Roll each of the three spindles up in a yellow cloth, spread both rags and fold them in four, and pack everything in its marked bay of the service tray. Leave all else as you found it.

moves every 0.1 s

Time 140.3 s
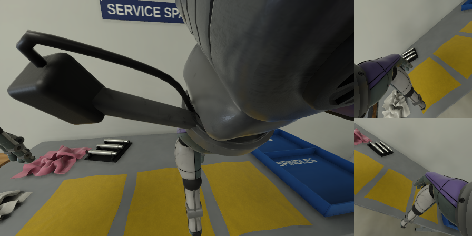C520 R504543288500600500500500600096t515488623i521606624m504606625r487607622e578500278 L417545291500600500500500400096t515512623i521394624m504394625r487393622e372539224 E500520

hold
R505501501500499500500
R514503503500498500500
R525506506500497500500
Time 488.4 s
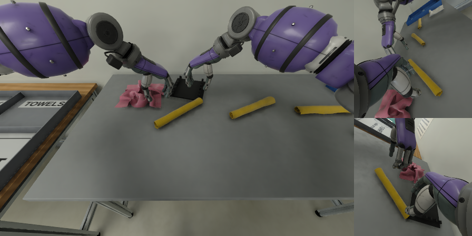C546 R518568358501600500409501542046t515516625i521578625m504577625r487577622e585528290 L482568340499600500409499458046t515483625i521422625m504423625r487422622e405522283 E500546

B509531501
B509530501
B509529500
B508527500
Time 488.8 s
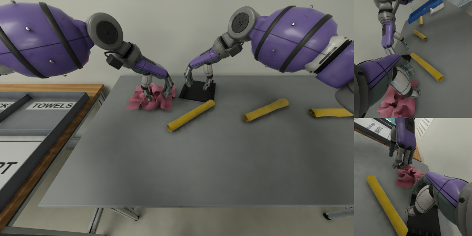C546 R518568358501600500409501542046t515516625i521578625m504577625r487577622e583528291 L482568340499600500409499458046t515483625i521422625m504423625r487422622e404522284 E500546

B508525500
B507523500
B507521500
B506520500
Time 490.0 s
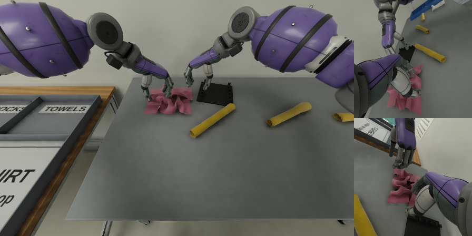C546 R518568358501600500409501542046t515516625i521578625m504577625r487577622e583528291 L482568340499600500409499458046t515483625i521422625m504423625r487422622e404522284 E500546

B501503500
hold
hold
hold
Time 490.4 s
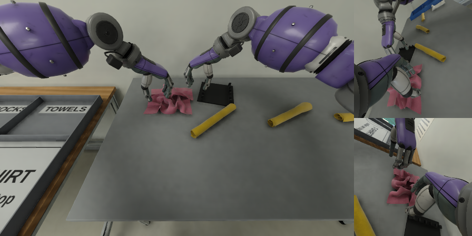C546 R518568358501600500409501542046t515516625i521578625m504577625r487577622e583528291 L482568340499600500409499458046t515483625i521422625m504423625r487422622e404522284 E500546

hold
hold
hold
R500501503500503500500t500505500i500498500m500498500r500496500 L498501504500498500500t500496500i500503500m500503500r500504500
R499501506500505500500t500506500i500495500m500496500r500495500 L496501509500495500500t500494500i500505500m500505500r500506500
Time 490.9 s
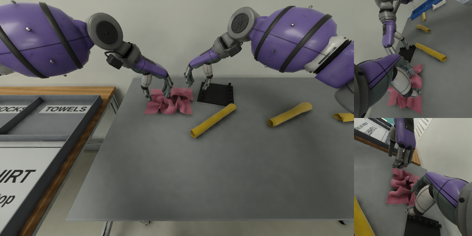C546 R518568359501600500410501544042t515519625i521577625m504576625r488575622e583528291 L481568341499600500410499456042t515482625i521424625m504424625r487424622e404523284 E500546

R498501509500508500500m500496500 L493502515500491500500m500505500
R497502511500511500500i500496500m500496500 L491502519500489500500i500501500m500501500
R497502512500512500500t500504499i500499500m500499500 L491502521500488500500t500493499i500503500m500502500
R497502512501512500500t500501500i500499500m500499500 L491502521500488500500t500499500i500501500m500501500
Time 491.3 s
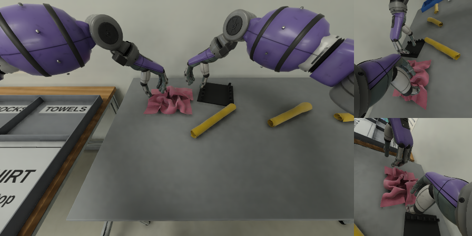C546 R517569363501600499418501558033t515524624i521572625m504572625r488572622e581528292 L478569349499600499418499442032t515475624i521428625m504428625r487428622e405523285 E500546

R498502512501513501500t500503499i500498500 L491502521501488499500t500501500i500502500
R498503512500513501500t500498500i500499500 L490503521501488500500
R498502513500512500500 L490503521500488500500e505498503
R497502513501512500500 L491502521500488500500e507496504
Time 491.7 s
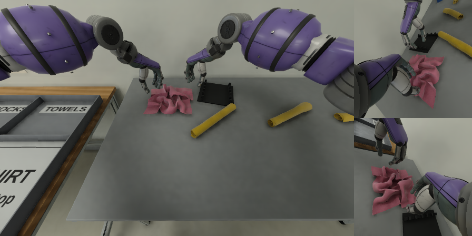C546 R516570369500600499430500571033t515523624i521571625m504572625r488572622e578527293 L474570358500600499430499429033t515477624i521429625m504429625r487428622e407522286 E500546

R498502513501513500500 L490502522501488500500e507496504
R497503512500512500500 L491503521501488500500
R498504512500512500500 L493504520501488500500
R498505512501512500500 L495505519501488500500
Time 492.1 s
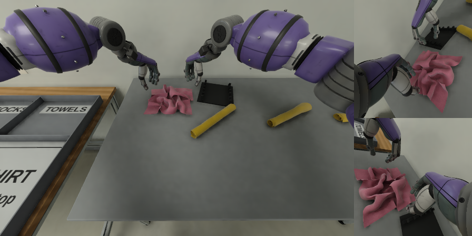C546 R515572374500600500444500583034t515522624i521571625m504572625r488572622e574527295 L470572367500600500444500417033t515477624i521429625m504429625r487428622e410522288 E500546

R498505513501512500500 L497505519501488500500
R499506512500512500500 L497506519500488500500
R498507512500512500500 L498506518500488500500
R499506512501513500500 L498506518501487500500
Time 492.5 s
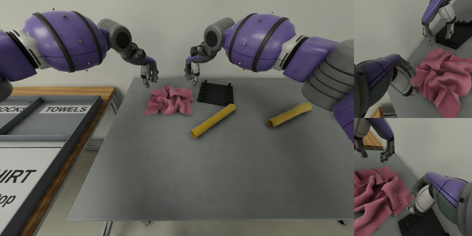C546 R514574379499600500460500592034t515522624i521571625m504572625r488572622e569527297 L469574375500600500459500409033t515477624i521429625m504429625r487428622e416523291 E500546

R498506512501513500500e487496503 L499506518501487500500
R498506512501512500500 L499507518501488500500
R499506512501512500500 L498507519501488500500
R499508512500512500500 L498508518501489500500
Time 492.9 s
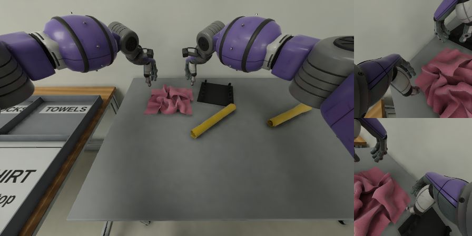C546 R514577384499600501478499597034t515522624i521571625m504572625r488572622e564526298 L468577383501600501476501403033t515477624i521429625m504429625r487428622e422524294 E500546

R499513511500509500500 L499513516501491500500
R499518510501506500500 L499518513500494500500e516506505
R500519507 L500519509e512507503
R500516504 L500515506501499501500
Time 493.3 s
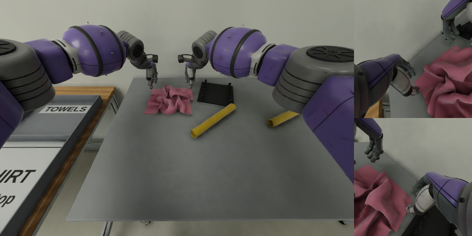C546 R513584388499600501485499599034t515522624i521571625m504572625r488572622e557530299 L468584387501600500483501401033t515477624i521429625m504429625r487428622e429527297 E500546

R500509502 L500509503
hold
hold
hold
R500503501t500501500r500498500 L500503500
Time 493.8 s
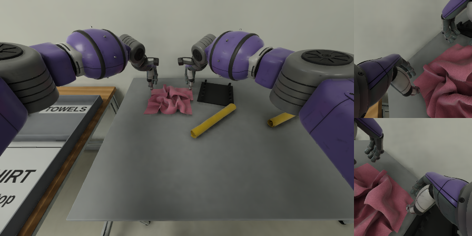C546 R513585388499600502485498599034t515522624i521571625m504572625r488572622e557531300 L468585388500600501484501401033t515477624i521429625m504429625r487428622e430528297 E500546

R500506502t500505500i500497500m500499500 L501506500
R499510503t500501500i500500501m500501500 L501510499
R499512503t500504500i500497500m500499500 L501512499
R499514502t500499500i500499500m500499500 L501513500
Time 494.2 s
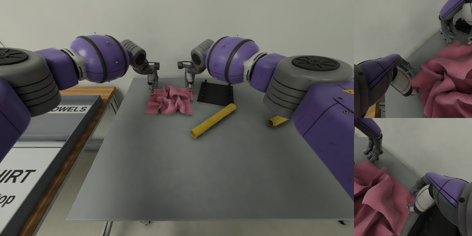C546 R513589389499600501485498599031t515525624i521570626m504572625r488571622e555534300 L468589388500600501484501401033t515477624i521429625m504429625r487428622e430530297 E500546

R499513502i500499499m500498500 L502513500
R499511502i500501500 L501511500
R499508501 L500508500
hold
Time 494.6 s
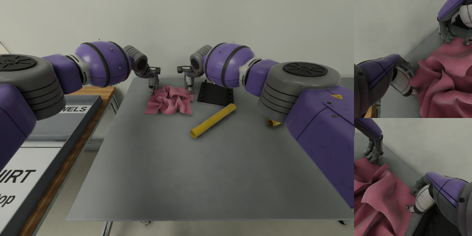C546 R513593390499600502485498599030t515524624i521569625m504570625r488570622e553536300 L469593388500600501484501401033t515478624i521429625m504429625r487428622e431533297 E500546

R501502500
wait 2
Rt500501501i500497500m500498501r500496500 Lt500498500i500502500m500503500r500504500
Rt500504500i500495500m500496500r500494500 Lt500495500i500505500m500505500r500506500
Ri500495500m500495500r500494500 Lm500505500r500506500
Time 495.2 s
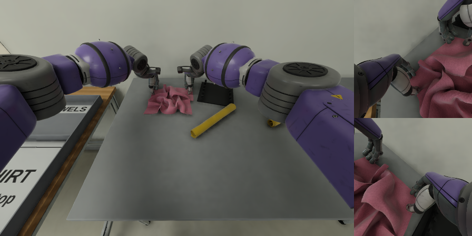C546 R513593390499600502485498599027t515525624i521567625m504568625r488567622e553536300 L469593388500600501484501401030t515476624i521431625m504431625r487432622e431533298 E500546

Rt500505500i500495500m500495500r500494500 Lt500495500i500505500m500505500r500506500
Ri500495500m500495500r500494500 Lt500496500i500505500m500505500r500506500
Rt500504500i500494500m500495500r500494500 Lt500496500i500505500m500505500r500506500
Rt500504500i500494500m500495500r500494499 Lt500496500i500505500m500505500r500506499
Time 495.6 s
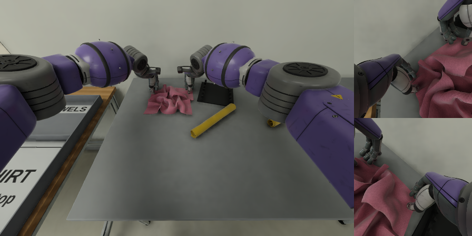C546 R513593390499600502485498599018t515529624i521562626m504563625r488561622e553536300 L469593388500600501484501401019t515471624i521436625m504437625r487438622e431533298 E500546

Rt500505500i500494500m500495500r500494499 Lt500496500i500505500m500505500r500506499
Rt500505500i500494500m500495500r500494500 Lt500495500i500505500m500505500r500506500
R500502500t500505500i500494500m500495500 Lt500495500i500505500m500505500r500505500
Rt500505500i500493499m500495500r500495500 Lt500495500i500505500m500505500r500505500
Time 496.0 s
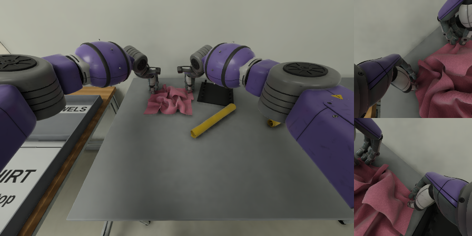C546 R513593390499600502485498599006t515534625i521554626m504556626r487553622e553536300 L469593388500600502484502401007t515465624i521443626m504444625r487446622e431533298 E500546

Rt500505500i500493499m500494500r500494500 Lt500495500i500505500m500505500r500505500
Rt500506500m500494500 Lt500495500i500506500m500505500r500505500
Rt500507500i500496499m500494500 Lt500494500i500506499m500505500
Rt500505499m500499499 Lt500493500i500506499m500506500
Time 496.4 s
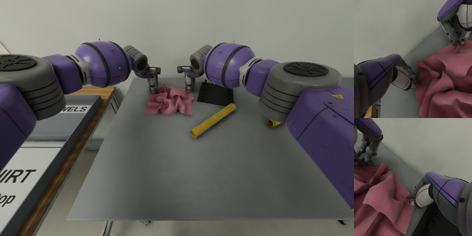C546 R513593390499600502485498599000t515536626i521550626m504550626r487547622e553536300 L469593388500600502484502401000t515462625i521448626m504448626r487452622e431533298 E500546

Rt500510497i499493498m500497499 Li500504499m500503499
Rt501514496i499491497m500496498 Lt501491497i499506498m500503498
Rt501514496 Lt501486495i498509497m500505497
Lt501486495
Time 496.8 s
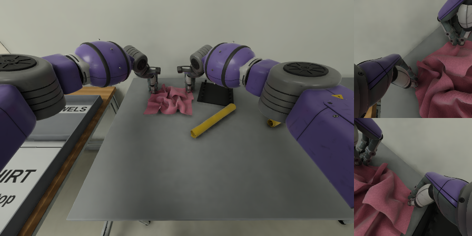C546 R513593390499600502485498599000t515537626i522550626m504549626r487547622e553536300 L469593388500600502484502401000t515461626i522449626m504450626r487453622e431533298 E500546

hold
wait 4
R501497499 L498497500
R501491498 L497491499
R501481496 L496481497
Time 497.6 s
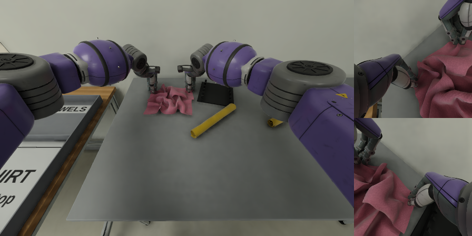C546 R513592389500600502485498599000t515537626i522550626m504549626r487547622e554535300 L468592388500600501484501401000t514461626i521449626m503451626r487453622e430532297 E500546

R500475492501500500500e514483500 L496475494501500499500
R501473490502501500500e519481497 L495473492502500499500
R501474489503501500500e520481496 L494473491503499499500e481481492
R501475488503500501500e520484495 L493474490503499500500e481481492
